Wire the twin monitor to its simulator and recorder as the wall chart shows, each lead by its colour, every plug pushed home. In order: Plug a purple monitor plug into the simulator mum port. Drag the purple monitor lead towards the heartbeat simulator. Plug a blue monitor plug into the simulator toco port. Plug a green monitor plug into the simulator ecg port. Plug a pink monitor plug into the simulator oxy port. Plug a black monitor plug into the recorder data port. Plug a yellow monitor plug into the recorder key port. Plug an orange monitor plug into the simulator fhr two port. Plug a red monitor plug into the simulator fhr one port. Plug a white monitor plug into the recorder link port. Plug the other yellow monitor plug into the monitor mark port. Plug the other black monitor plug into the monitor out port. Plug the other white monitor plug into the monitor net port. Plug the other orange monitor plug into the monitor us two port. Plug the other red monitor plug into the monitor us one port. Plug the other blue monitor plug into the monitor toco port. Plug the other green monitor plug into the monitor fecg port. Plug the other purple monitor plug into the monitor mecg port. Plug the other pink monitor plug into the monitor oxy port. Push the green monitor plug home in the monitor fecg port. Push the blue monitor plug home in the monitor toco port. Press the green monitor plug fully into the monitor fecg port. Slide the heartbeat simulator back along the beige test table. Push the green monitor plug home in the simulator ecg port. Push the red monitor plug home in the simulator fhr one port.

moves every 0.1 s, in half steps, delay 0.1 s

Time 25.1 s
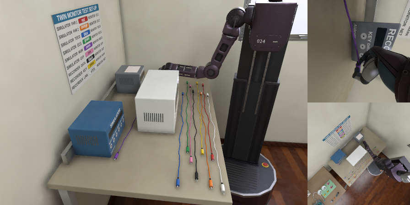C530 R493649597496565576400503492003t515527590i518548592m506537555r492534550l483533545e581619547

R486386500501498496500t502516491i500485489m500500498l500501499
R476388500501498496500t503518489i504483488m500501498r499501499l500501499
R464392502500498497500t503520488i504482487
R458410504t502518489i503483488l500501499
R457430506t501514493i503487492r500501499
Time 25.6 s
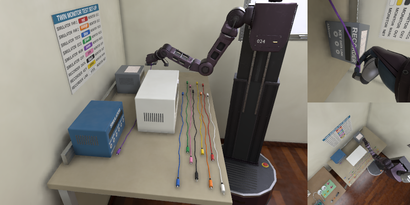C530 R486620598496565576401506490003t516527591i515548592m506538553r491534548l482534543e568613552

R465448505t500509495i501491495m500500499l500501499
R476462503r500501499
R490480500i502491495r500501499
R498492499m500500501
hold
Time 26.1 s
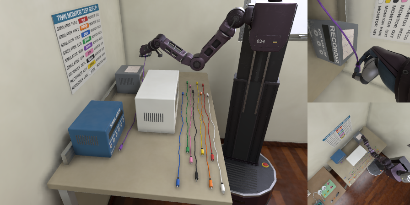C530 R479611599496565576401506490004t515527590i515548592m506538552r492536547l482535542e561608554

hold
hold
hold
B502500501
B507501502
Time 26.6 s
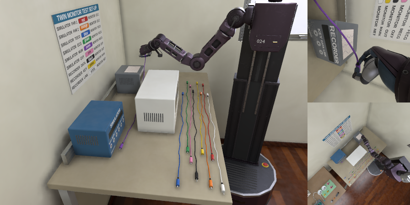C530 R479611599496565576401506490004t515527590i516548592m506538553r492536546l482535542e561608553

B516502504
B525503507
B533504510
B540506512
B548507514
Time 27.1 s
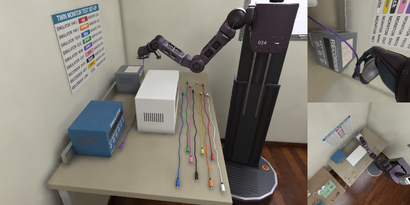C530 R475611583494565575401506487004t515527590i516548592m506538553r492536546l482535542e557608537

B554508516
B559508517
B564509519
B568509520
B570510521
